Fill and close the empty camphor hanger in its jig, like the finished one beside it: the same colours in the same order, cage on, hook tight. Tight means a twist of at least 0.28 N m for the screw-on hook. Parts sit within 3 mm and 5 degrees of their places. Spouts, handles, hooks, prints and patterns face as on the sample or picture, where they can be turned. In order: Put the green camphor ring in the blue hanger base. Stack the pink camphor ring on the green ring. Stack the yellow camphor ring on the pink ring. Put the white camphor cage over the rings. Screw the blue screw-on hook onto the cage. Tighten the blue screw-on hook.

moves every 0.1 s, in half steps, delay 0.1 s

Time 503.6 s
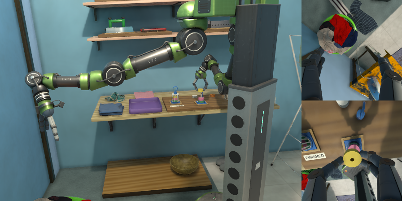C518 R595637724499600500600501501035t500473645i512526646m488526646e623614645 L384617500500600500566500425126t500575645i512426647m488426647e457559524

hold
hold
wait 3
R496504500
R495508498503500497500
R495512498
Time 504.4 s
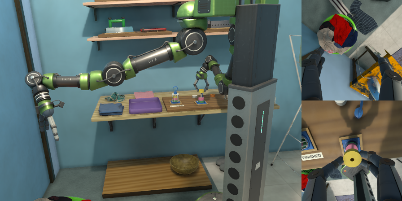C518 R595638724500600500600500502035t500473645i512526646m488526646e623614645 L384618500500600500566500425126t500575645i512426647m488426647e457559524

R495514498503500497500
R496516500
R497516499501500497500
hold
R497508499
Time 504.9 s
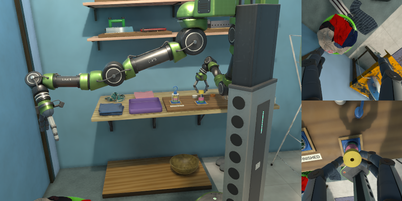C518 R595640724502600501600498502035t500473645i512526646m488526646e623615643 L384618500500600500566500425126t500575645i512426647m488426647e457559524

hold
hold
hold
R498516501
R498528501
R498546501
